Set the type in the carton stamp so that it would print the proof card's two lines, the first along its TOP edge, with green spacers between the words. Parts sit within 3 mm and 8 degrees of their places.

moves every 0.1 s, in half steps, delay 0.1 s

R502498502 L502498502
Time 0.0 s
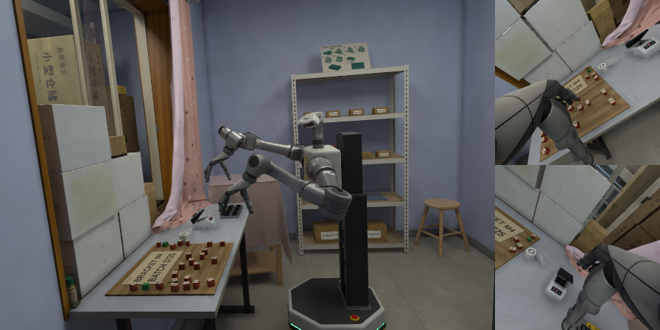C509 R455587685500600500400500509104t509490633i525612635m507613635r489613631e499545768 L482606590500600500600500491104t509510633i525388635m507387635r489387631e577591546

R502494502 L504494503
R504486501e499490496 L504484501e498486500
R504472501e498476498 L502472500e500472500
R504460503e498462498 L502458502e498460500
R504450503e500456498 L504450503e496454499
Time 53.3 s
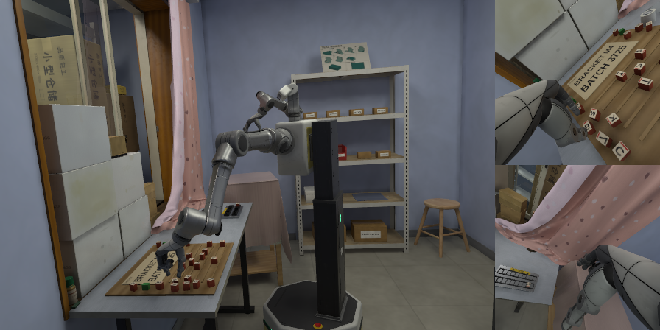C509 R508536786500600500409500542104t509490633i525612635m507613635r489613631e585503842 L425638519500600501592500461016t515472634i516426635m507453580r489457571e484532560

L500514500
L501508504
hold
hold
L502498502
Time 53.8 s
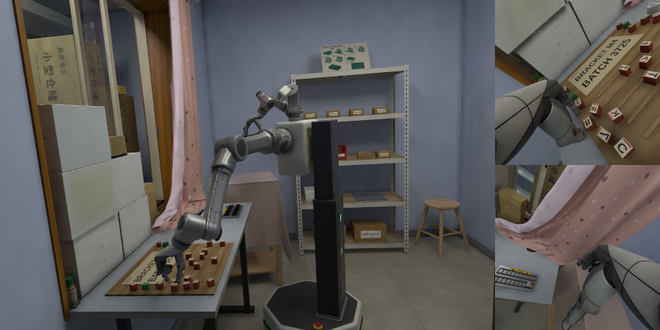C509 R508536786500600500409500542104t509490633i525612635m507613635r489613631e585503842 L424642517500600500593500463016t515472634i516426635m507453580r489457571e483536561

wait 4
L503498506
hold
hold
hold
L503506506500496502500i500501500
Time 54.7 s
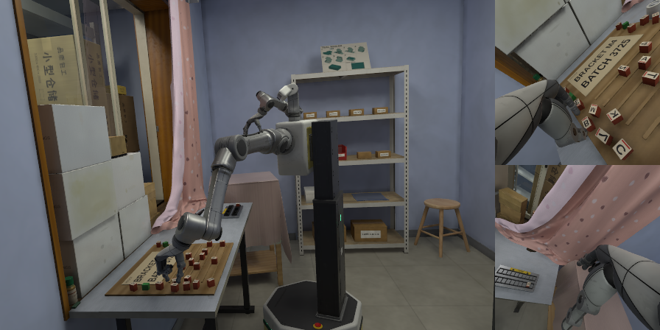C509 R508536786500600500409500542104t509490633i525612635m507613635r489613631e585503842 L425642518500600500593500463016t515472634i516426635m507453580r489457571e483535561

L503516510500492502500t500497499i500503499
L503520508t501491498i501510498m500500498r500500498
L503522504500498500500t500499500i500502500m499500500r500500501
L502518502t500494499i501506499m500500499r500500499
L502512502t499504501i499496501m500500502r500500501
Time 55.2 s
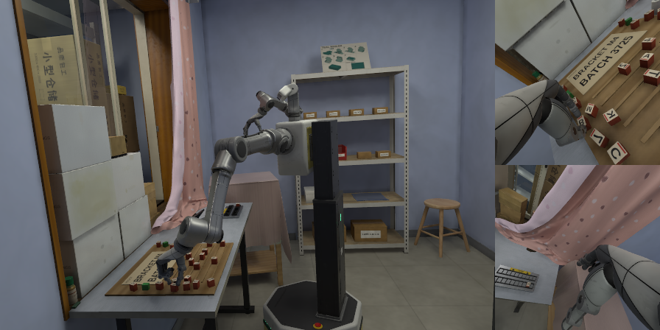C509 R508536787500600500409500542104t509490633i525612635m507613635r489613631e585503842 L425646519500600500594500467009t516467633i517432635m507453579r489457570e483537561

L502504502i499496501r500500501
L502500502t499504501i499495501
Lt500502501i500498500
Lt500500501i500500499
Lt500497500i500503500
Lt501494500i500504500
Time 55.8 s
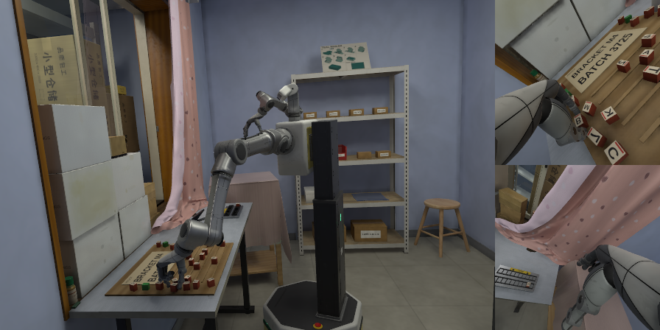C509 R508536786500600500409500542104t509490633i525612635m507613635r489613631e585503842 L425648519500600500594500467015t515471635i516428635m507453581r489457572e482539561

Lt501493499i500504500
Lt501494500i500505500
Lt500497499i500504499
Lt501490497i502511497m500500497r500500498
Lt502483494i503518494r500500497
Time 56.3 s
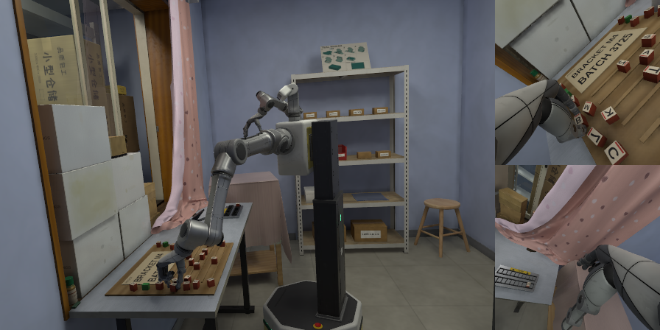C509 R508536786500600500409500542104t509490633i525612635m507613635r489613631e585503842 L425648519500600500594500467009t516467635i516431636m507453581r489457571e482539561

Lt502480493i503519493m500500496r500500497
L502496500t502480493i503520493m500500497r500500497
L502490500t501481494m500500497r500500497
L502482502t501481493m500500497r500500497
L502468502t501480493m500500497r500500497
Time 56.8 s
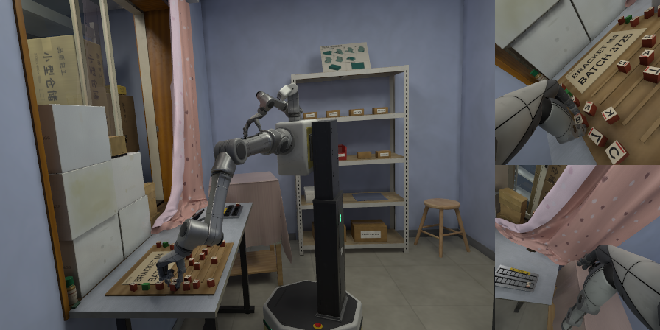C509 R508536786500600500409500542104t509490633i525612635m507613635r489613631e585503842 L425647519500600500594500467007t516465634i517432635m507453575r489456566e482539561

L503456506t501480493m500500497r500499497
L504450516500504500500t501481494m500500497r500499497
L509450531500510500500t501481494m500500497r500499497
L513458561498520498500t501481494m500500497r500499498
L515468591498530498500t501480493m500499497
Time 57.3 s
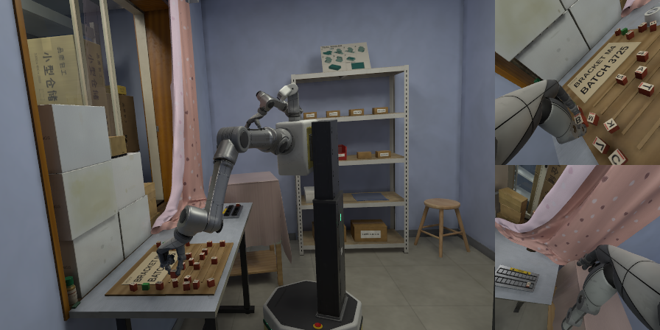C509 R508536786500600500409500542104t509490633i525612635m507613635r489613631e585503842 L425636524500600499592500462007t516465634i517432635m507453570r489455562e486527560

L519480614498536498500t501480493r500498499
L523490630498542498500t501480493m500499499
L527496640498544500500t501481494
L525498642498546500500t501481494
L525498640496546499500t501481494
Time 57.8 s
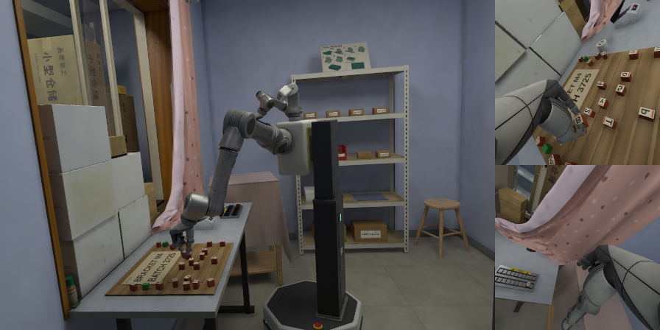C509 R508536787500600500409500542104t509490633i525612635m507613635r489613631e585503842 L430633557499600495573497432008t516465634i517432635m507452568r489453560e493512560

L525498640496546501500t501480493
L527500642498544500500t501480493
L527500642498544500500t501480494
L527498640498546500500t501481494
L527498640498546500500t501481494
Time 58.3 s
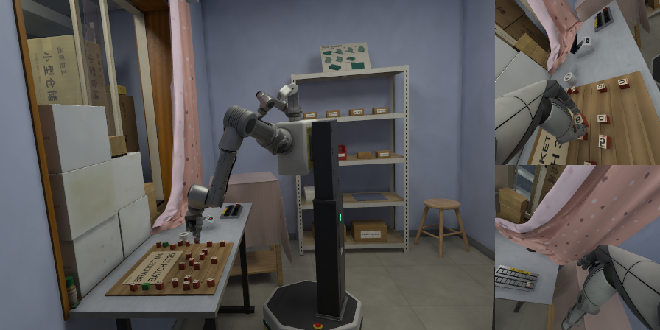C509 R508536787500600500409500542104t509490633i525612635m507613635r489613631e585503843 L436633594496599491539493408008t516465634i517432635m507452568r489453560e494510560

L529500639498544502500t501480493
L529500639498544502500t501480493
L527500640498546502500t501481493
L525500640498546500500t501481494e421540540
L525500640498544500500t501481494e409532556
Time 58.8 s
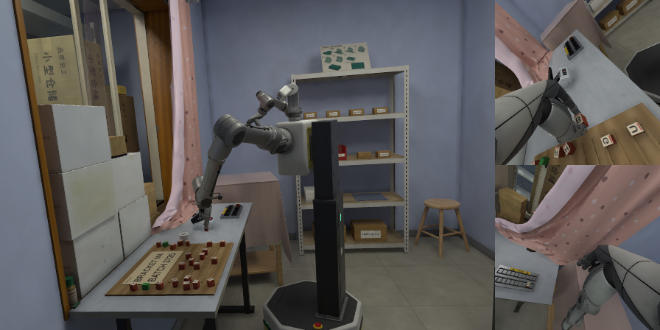C509 R508536786500600500409500542104t509490633i525612635m507613635r489613631e585503842 L442633631489599491499490400007t516465634i517432635m507452568r489453560e483518563

L525498640498544502500t501481494e402528573
L528498637498544502500t501481494
L528498637499546504500t501481494
L526498638499546504500t501481494
L526498638499544504500t501481494
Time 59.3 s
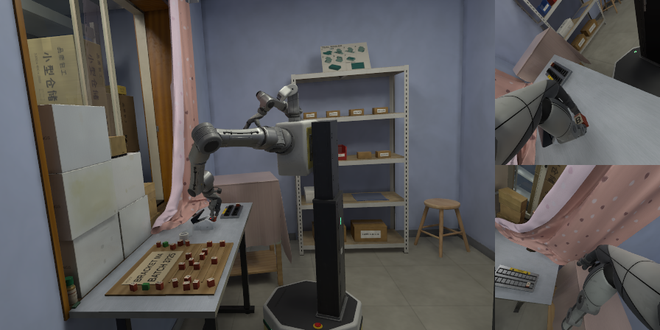C509 R508536787500600500409500542104t509490633i525612635m507613635r489613631e585503842 L448633669482598495458487410008t516465634i517432635m507452568r489453560e458525583

L526498636499542504500t501481494
L526498636501544504500t501481494
L526498636501544504500t501481494
L528498633501544504500t501481494
L526496634503544506500t501481494
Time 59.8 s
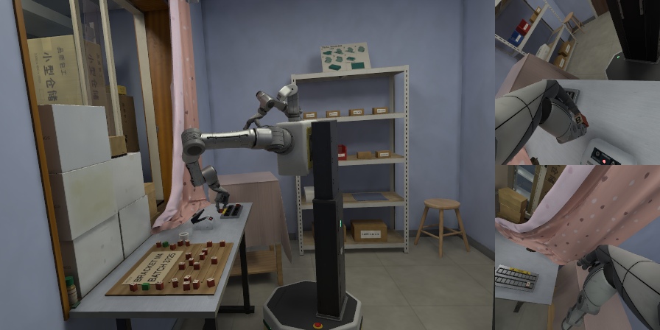C509 R508536787500600500409500542104t509490633i525612635m507613635r489613631e585503842 L453633706478597501426484434008t516465634i517432635m507452568r489453560e437530619

L526498634503544506500t501481494
L523498632503544506500t501481494
L523498632503542506500t501481494
L523496632505542505500t501481494
L523496632505544503500t501481494
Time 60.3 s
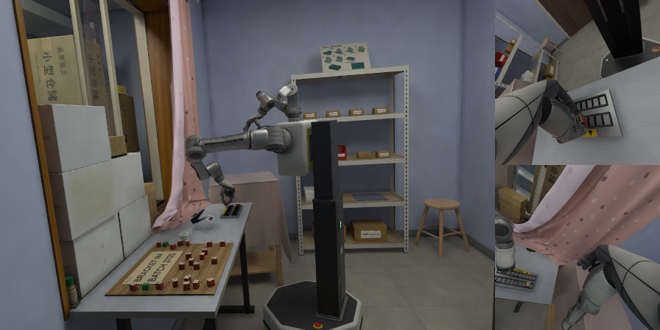C509 R508536787500600500409500542104t509490633i525612635m507613635r489613631e585503842 L459633744476596512407481469008t516465634i517432635m507452568r489453560e434539655

L523498626505542503500t501481494
L521498614505538505500t501481494
L515498591505530505500t501481494
L512498565505522503500t501481494
L505502534502512502500t501481494
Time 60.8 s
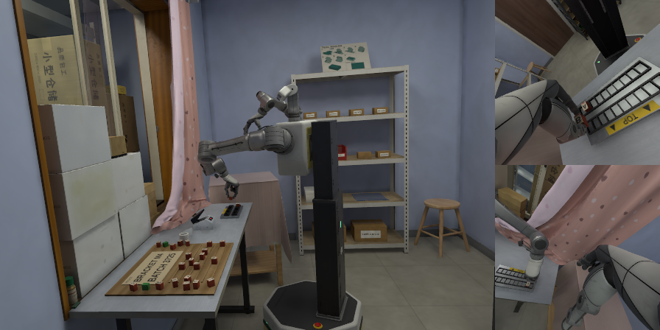C509 R509536787500600500409500542104t509490633i525612635m507613635r489613631e585503842 L465633776481595523402479504008t516465634i517432635m507452568r489453560e445549690

L502506512502504502500t501481494
L500512502t501481494
L500516498t501481494
L500514498t501481494
L502510498t501481494
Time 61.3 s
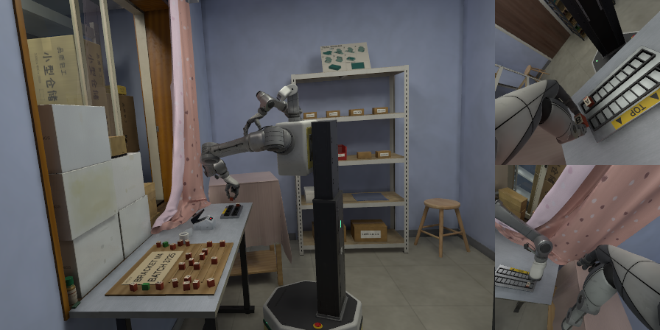C509 R508536787500600500409500542104t509490633i525612635m507613635r489613631e585503842 L465636778481595524402479506008t516465634i517432635m507452568r489453560e447551693

L501506496t500481494
Lt500481494
Lt500481494
Lt500481494
Lt500481494
Lt500481494
Lt500481494
Lt500481494
L501498496t500481494
L499498494t500481494
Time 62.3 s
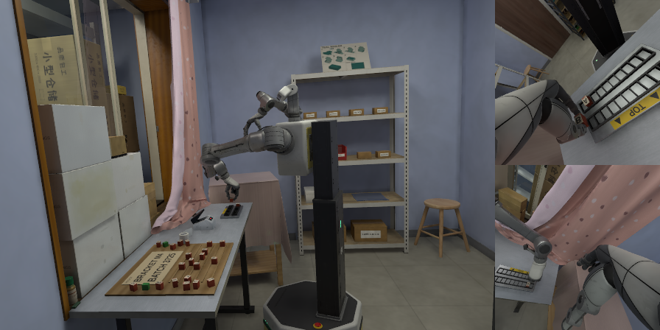C509 R509536787500600500409500542104t509490633i525612635m507613635r489613631e585503842 L465638778480595524403478506008t516465634i517432635m507452568r489453560e447552693

Lt500481494
Lt500481494
Lt500481494
Lt500481494
Lt500481494
Lt500481494
Lt500481494
Lt500481494
Lt500481494
L501502496500502500500t500481494
L499514494498502498500t500481494
L495522495t500481494
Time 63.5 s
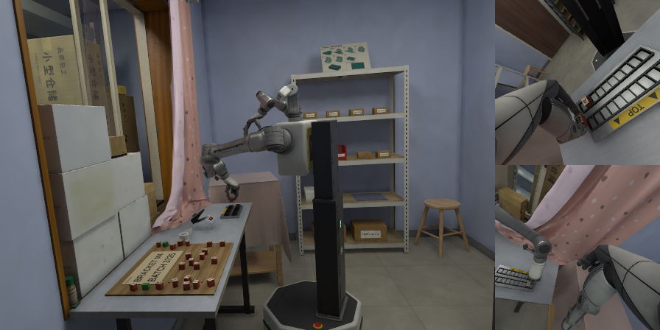C509 R509536787500600500409500542104t509490633i525612635m507613635r489613631e585503842 L465638778481595524403478506008t516465634i517432635m507452568r489453560e447553692

L497520496t500481494
L498512498t500481494
L500508498t500481494
L503504495t500481494
L505502493t500481494
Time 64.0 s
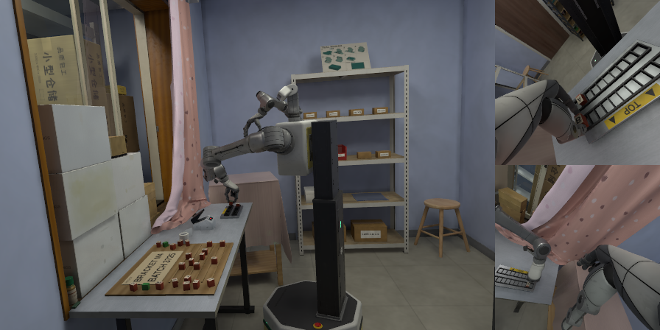C509 R509536787500600500409500542104t509490633i525612635m507613635r489613631e585503842 L464643778481595523402479507008t516465634i517432635m507452568r489453560e449557693

L505500493498500500500t500481494i503520493
L503502495t500481494
L500504500493500495500t500481494
L495506505482500485500t500480494
L493506507475500481500t500480493
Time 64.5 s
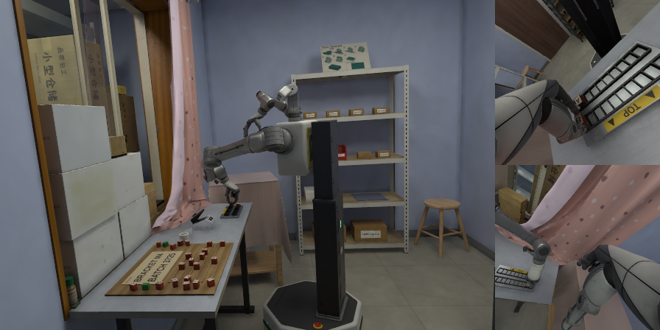C509 R509536787500600500409500542104t509490633i525612635m507613635r489613631e585503842 L464644777483596521402481507008t516466634i516433635m507452568r489453560e450557694

L495506507479500483500t500480493
L497504505482500487500t500480493
L494506501484500490500t500480494
L496504501487500492500t500480494
L500498502491500495500t500481494
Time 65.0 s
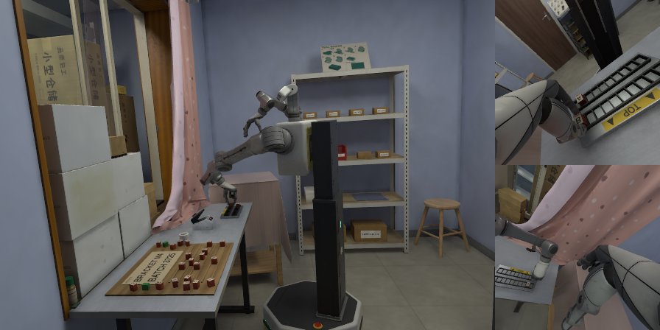C509 R509536787500600500409500542104t509490633i525612635m507613635r489613631e584503842 L463646778499600502400498509008t516466634i516432635m507452568r489453560e464567709

L504496499t500480494
Lt500480493
Lt500480493
Lt500484495i503516495
Lt500494498i501506498
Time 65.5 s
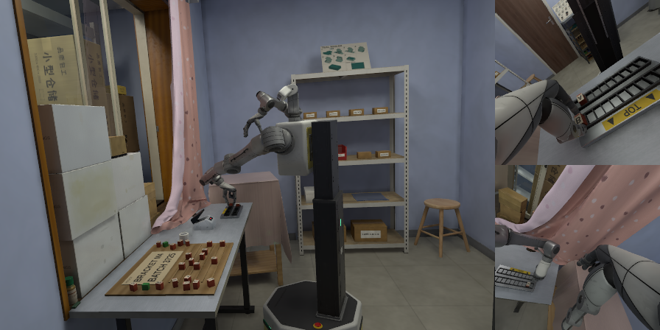C509 R508536787500600500409500542104t509490633i525612635m507613635r489613631e584503842 L463646779501600498400501509008t516465634i516432635m507452568r489453560e474571716

Lt500501500i500501500
Li499500500
Lt500501500i500499500
Lt500501500
Lt499502500i500498500
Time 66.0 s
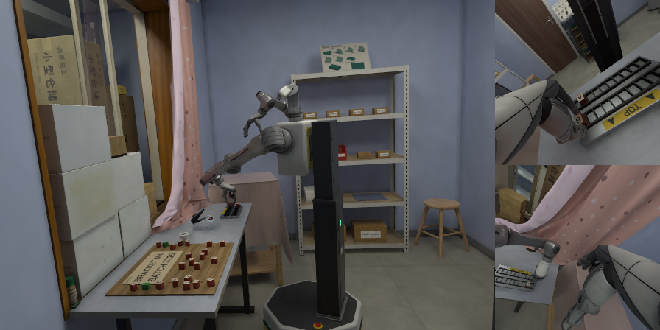C509 R509536787500600500409500542104t509490633i525612635m507613635r489613631e585503842 L462646779501600498400501509011t516468634i516430636m507452568r489453560e474571716

Lt499505500i500495500m500500502r500501503
Lm500501507r500501505
Li500498500m500502508r500501506
Li500501500m499501508r500501506
L503490492i500501500m499500505r500501505
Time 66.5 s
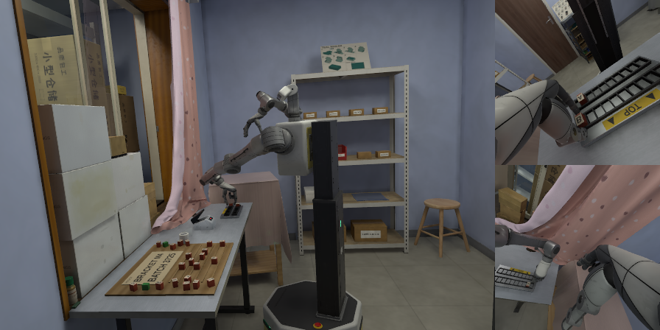C509 R509536787500600500409500542104t509490633i525612635m507613635r489613631e584503842 L462646779501600498400501509017t515473634i516425636m507453575r489454566e474571716

L503482492r500502504
L501470492m500500502
L502462488e457462480
L500458472e438450463
L497460450e427450446
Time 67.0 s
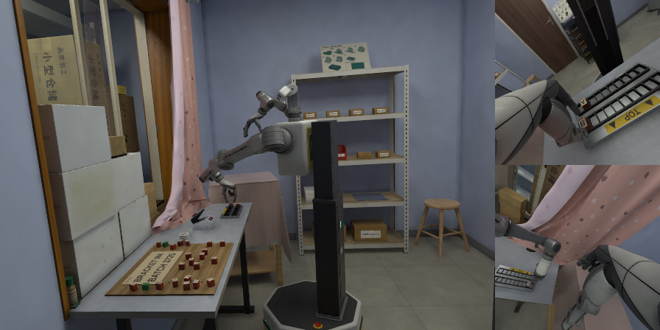C509 R509536787500600500409500542104t509490633i525612635m507613635r489613631e584503842 L462640778500600498400500510017t515473634i517426636m507454579r489457571e466564711

L492472420
L489482395
L488492376
L486496367
L486498363
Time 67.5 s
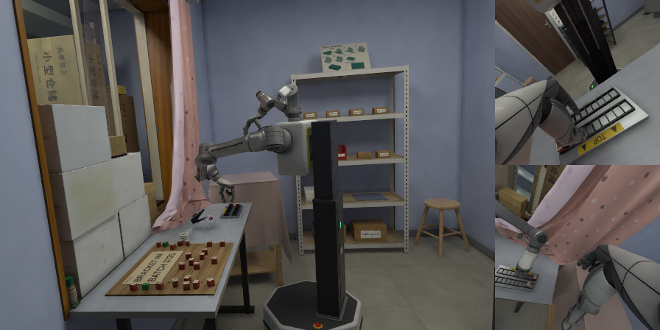C509 R508536787500600500409500542104t509490633i525612635m507613635r489613631e585503842 L460635753500600499400500509017t515473634i517426636m507454580r489457571e444551686

L484500363500498498500
L484500363
L484500363
L484500363e490480388
L484502363e498476387
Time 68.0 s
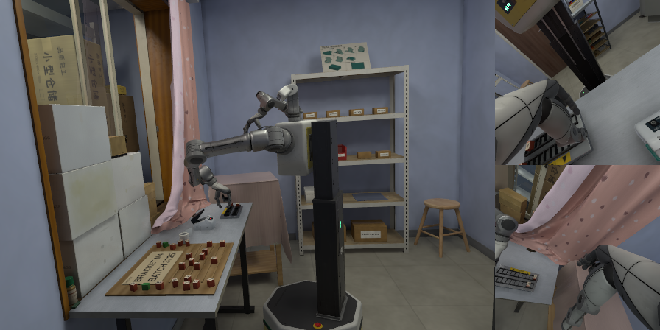C509 R508536787500600500409500542104t509490633i525612635m507613635r489613631e585503842 L456635717500600500400500508017t515473634i517426636m507454580r489457571e434545652

L484502361e505478386
L484500361498498498500e514482387
L484500361e519478394
L484502363
L484502363
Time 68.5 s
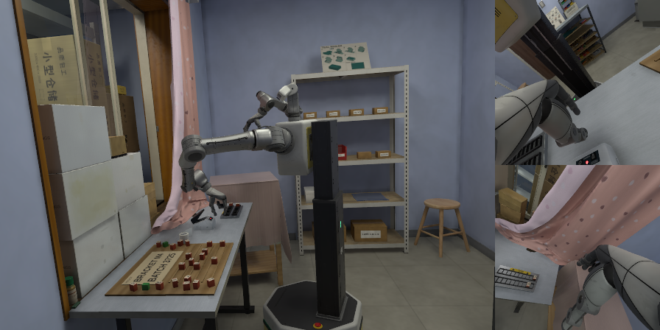C509 R509536787500600500409500542104t509490633i525612635m507613635r489613631e585503842 L452635680500600500400500508017t515473634i517426636m507454580r489457571e437538621

L484500363
L486500363
L486500363
L486500365500498500500
L484500365e550474430
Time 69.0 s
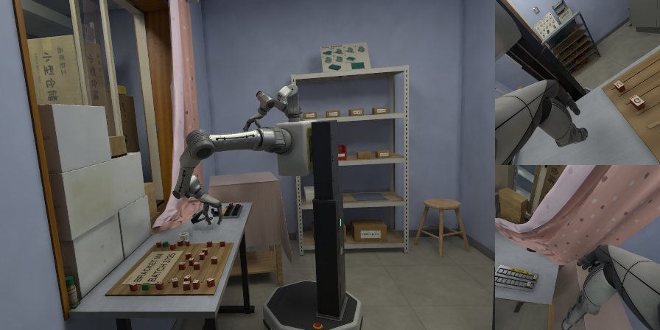C509 R508536787500600500409500542104t509490633i525612635m507613635r489613631e585503842 L448635644501600500400501507017t515473634i517426636m507454580r489457571e449532594

L484500365e546474443
L484500367
L486500365
L486498367
L486498367
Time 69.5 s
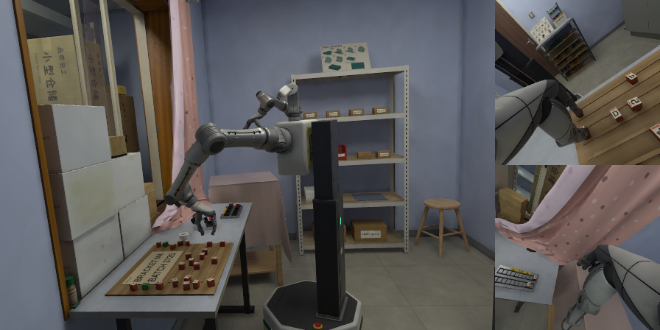C509 R508536787500600500409500542104t509490633i525612635m507613635r489613631e585503842 L444635608501600501400501506017t515473634i517426636m507454580r489457571e463525577

L484500367
L485500369498498502500
L486502375
L488508389
L491514410e492516503
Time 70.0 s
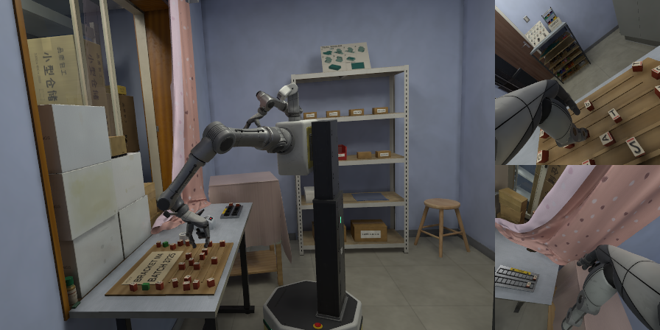C509 R508536786500600500409500542104t509490633i525612635m507613635r489613631e585503842 L441636572500600501400500505017t515473634i517426636m507454580r489457571e472524570

L493518440
L495518468
L500516488
L502512498
L500506502
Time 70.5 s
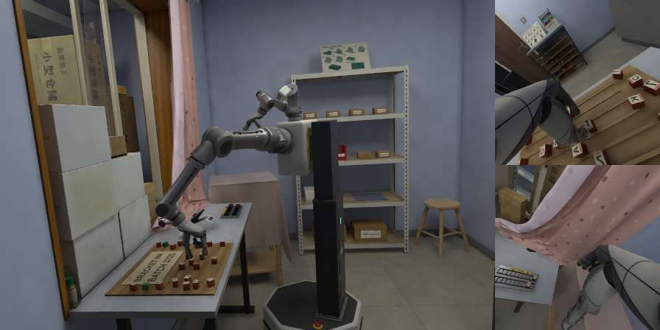C509 R508536786500600500409500542104t509490633i525612635m507613635r489613631e585503842 L439641561500600500400500506017t515473634i517426636m507454580r489457571e470528570

hold
hold
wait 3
L503498504
hold
hold
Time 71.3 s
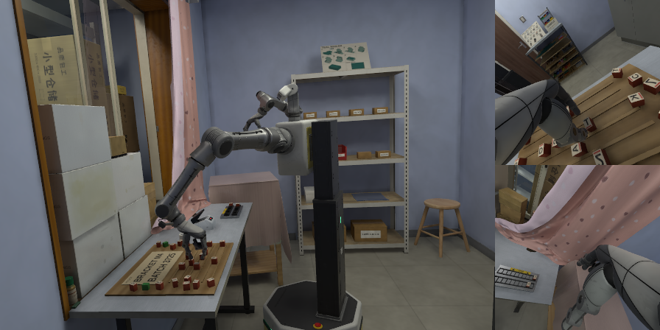C509 R508536786500600500409500542104t509490633i525612635m507613635r489613631e585503842 L439641561500600500400500506017t515473634i517426636m507454580r489457571e470529570

hold
L501506496
L501516492
L501522492
L500524498
L502518500
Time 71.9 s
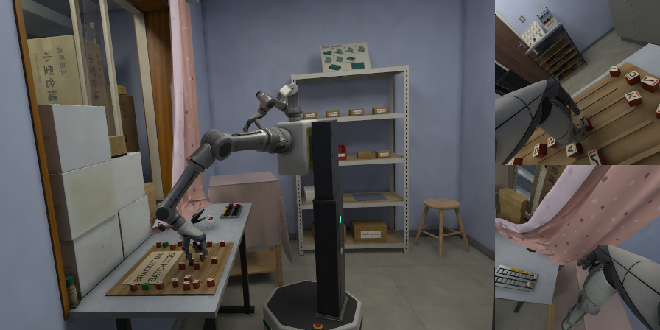C509 R508536786500600500409500542104t509490633i525612635m507613635r489613631e585503842 L439645560500600500400500506017t515473634i517426636m507454580r489457571e469532571

L502510502
L502502502500500500500
hold
hold
L502498502t501498500i500502500
Lt501495500i500505500
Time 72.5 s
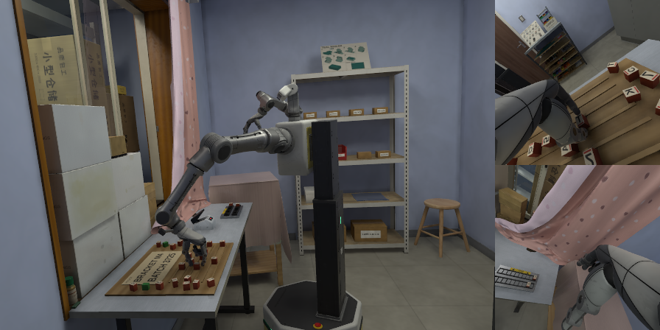C509 R508536786500600500409500542104t509490633i525612635m507613635r489613631e585503842 L439648560500600500400500506017t515473634i517426636m507454580r489457571e468534572

Lt501495500i500505500
Lt501495500i500506500
Lt501496500i500506500
Lt500499499i500502499
Lt500492498i501509497m500499499r500500499
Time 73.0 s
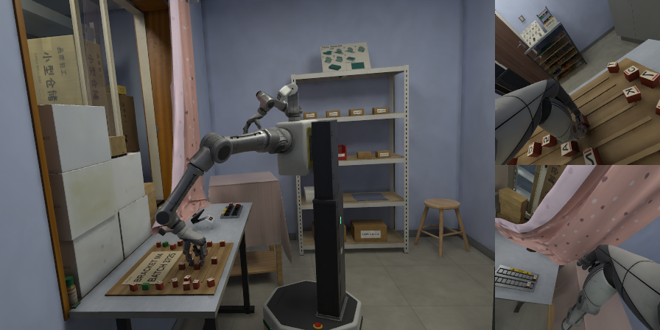C509 R508536786500600500409500542104t509490633i525612635m507613635r489613631e585503842 L439648560500600500400500506009t515468635i516432636m507454580r489457571e468534572

Lt501484495i502515494m500500497r500500497
Lt502479493i503519493
Lt502480494m500500497r500500497
Lt502480494m500500497r500500497e488496512
Lt501480494m500500497r500500497
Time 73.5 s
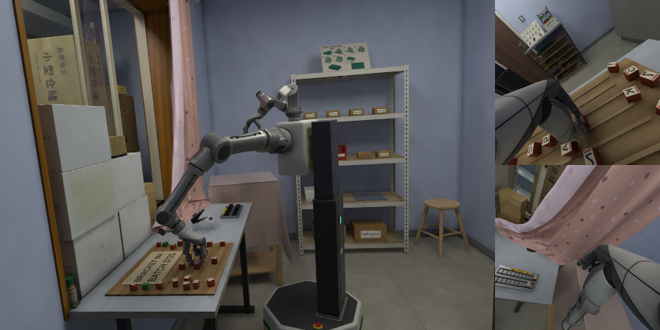C509 R508536786500600500409500542104t509490633i525612635m507613635r489613631e585503842 L439648560500600500400500506008t516467634i517433635m507453576r489457567e468534572

L502490502t501480494m500500497r500500497e489490510
L504484499t501480494m500500497r500499497e495482507
L502474500t501480494m500500497r500499497
L502462500t501480493m500500497
L504452512500496500500t501480493m500500497r500499498
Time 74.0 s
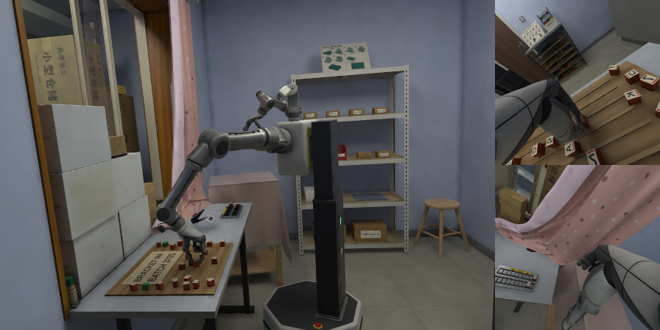C509 R508536786500600500409500542104t509490633i525612635m507613635r489613631e585503842 L439643560500600500400500506008t516467634i517433635m507453571r489456562e467528573

L508450525498490500500t501480493m500499497
L512458551498478502500t501481494r500499499
L515466577498466502500t501481494r500498499
L519478602496456503500t501481494
L522490622496448503500t501481494
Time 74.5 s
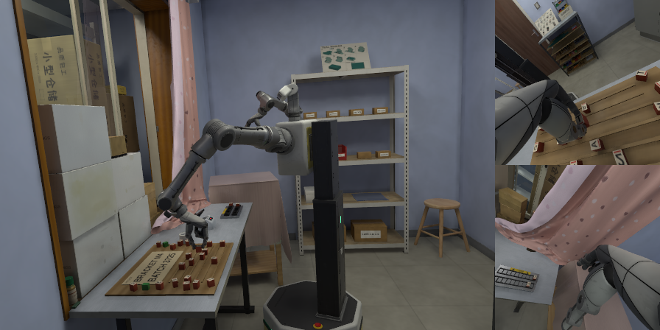C509 R508536786500600500409500542104t509490633i525612635m507613635r489613631e585503842 L441633573498600498401498486008t516466634i517433635m507452568r489454560e472521570

L525498632496444503500t501481494
L526498636498442500500t501481494
L526498636498440500500t501481494e493496507
L526498634496440501500t501481494e488494512
L526498636496440501500t501481494
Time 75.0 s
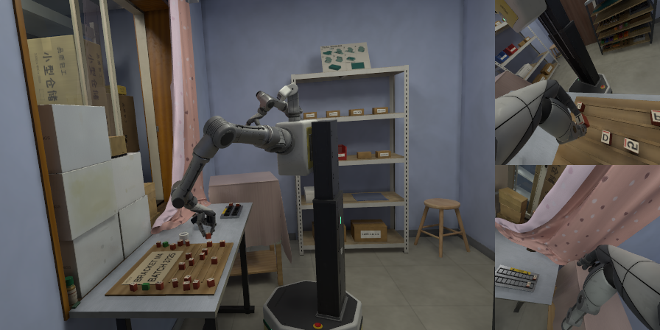C509 R508536786500600500409500542104t509490633i525612635m507613635r489613631e585503842 L446633608499600492421494438008t516466634i517433635m507452568r489453560e473519570

L526498636496442501500t501481494
L524498636498442500500t501481493
L524498636498442500500t501481493
L524498636498442498500t501481494i503518494
L524498636498440498500t501481494e440498561
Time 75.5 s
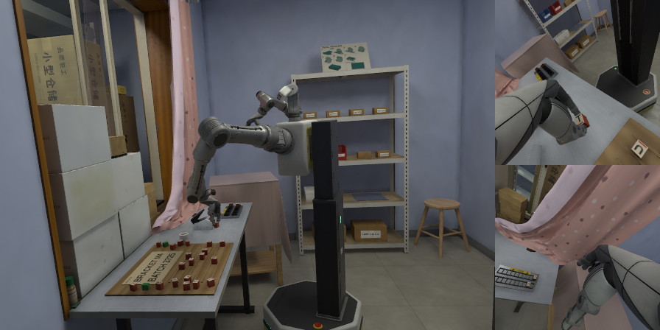C509 R508536787500600500409500542104t509490633i525612635m507613635r489613631e585503842 L452633644505599487464490407008t516466634i517433635m507452568r489453560e466519575

L526500636498440498500t501481494
L524498634498442498500t501481494
L520498606498454498500t501481494
L514498569500470498500t501481494
L511498547502480500500t501481494
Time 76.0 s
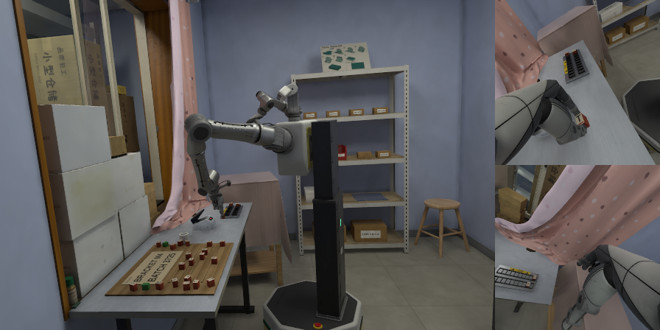C509 R508536787500600500409500542104t509490633i525612635m507613635r489613631e585503842 L457633676514598488511486402008t516466634i517433635m507452568r489453560e447514600

L510496541502482500500t500481494e483504535
L509500537500482500500t500481494e486512526
L507502533498482500500t500481494e486512528
L509500549498478500500t500481494e480514545
L515500587500462498500t500481494e472532569
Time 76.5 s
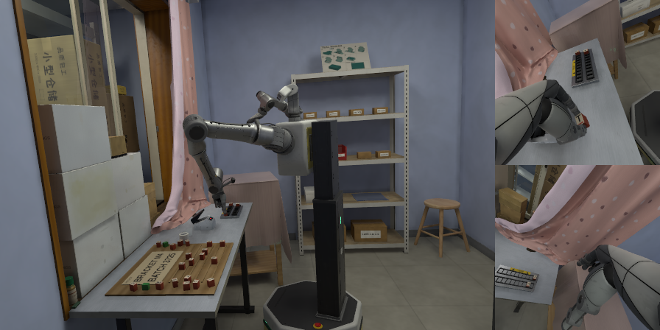C509 R508536787500600500409500542104t509490633i525612635m507613635r489613631e585503842 L459633687517598490528486405008t516466634i517433635m507452568r489453560e442514611

L521500618499448496500t500481494e466554586
L525500628497444494500t500481494e469558606
L525498630499442496500t500481494e476550627
L525498630502442498500t500481494e486542638
L525498632502442498500t500481494e497536644
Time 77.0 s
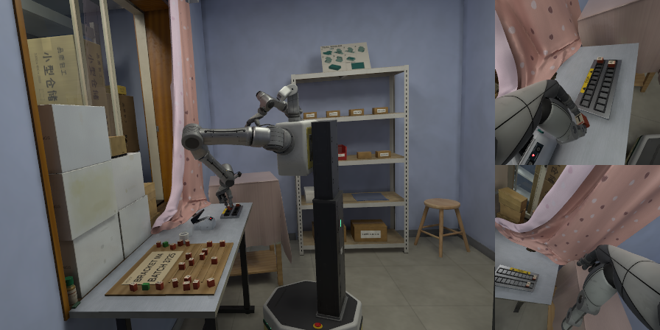C509 R508536787500600500409500542104t509490633i525612635m507613635r489613631e585503842 L464633719525597499568481429008t516466634i517433635m507452568r489453560e434525637

L525498632501442496500t500481494e511534646
L525496630503442495500t500481494e520532637
L524498622504444497500t500481494e529532629
L522498610504450497500t500481494e535530616
L517496588504460499500t500481494e533522586
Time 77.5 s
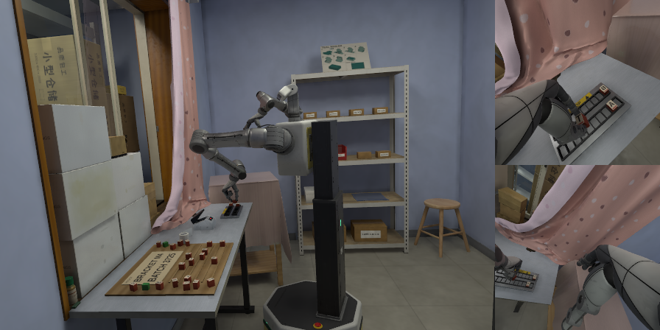C509 R509536787500600500409500542104t509490633i525612635m507613635r489613631e585503842 L470633754527595513593478472008t516466634i517433635m507452568r489453560e437533673

L513498561504472499500t500481494
L507502531502484500500t500481494
L504508512t500481494
L500512502t500481494
L502514500502500502500t500481494
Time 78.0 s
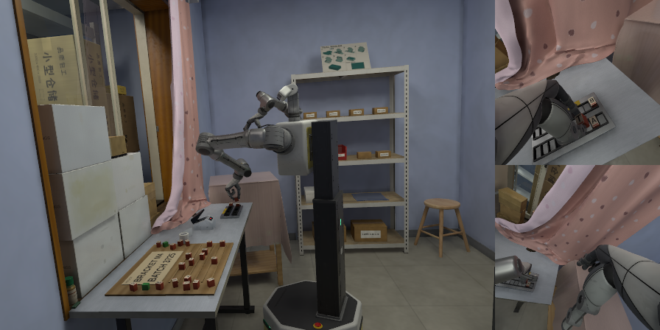C509 R509536787500600500409500542104t509490633i525612635m507613635r489613631e585503842 L472635766525595519597477489008t516466634i517433635m507452568r489453560e443538688

L502512498t500481494
L502510498t500481494
L500506498t500481494
Lt500481494
Lt500481494
